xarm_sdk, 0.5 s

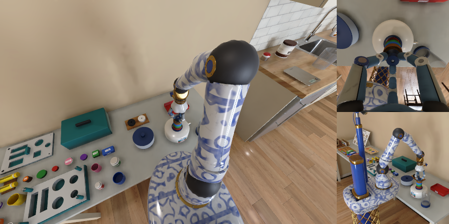R 422 -56 193, 0 0 -100, -34 -94 0, 27, tips 0 -22 147, 18 11 147, -18 10 147. Base. Head -17 53. Camera 11 130 830, 58 -17 -80, -29 -96 0
arm.set_servo_cartesian([422.1, -55.8, 192.9, -179.8, -0.1, -20.1])
arm.set_gripper_position(160)
arm.move_thumb(0.0, -22.1, 146.9)
arm.move_index(18.0, 10.7, 147.3)
arm.move_middle(-18.3, 10.1, 147.2)
base.move(0.0, 0.0, 0.0)
head.move(-16.7, 52.7)

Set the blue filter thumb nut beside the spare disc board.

arm.set_servo_cartesian([422.1, -55.7, 193.3, -179.9, 0.0, 29.1])
arm.set_gripper_position(54)
arm.move_thumb(0.0, -10.0, 141.7)
arm.move_index(4.8, 2.2, 139.4)
arm.move_middle(-2.8, 1.9, 139.0)
base.move(-0.1, 0.1, 0.0)
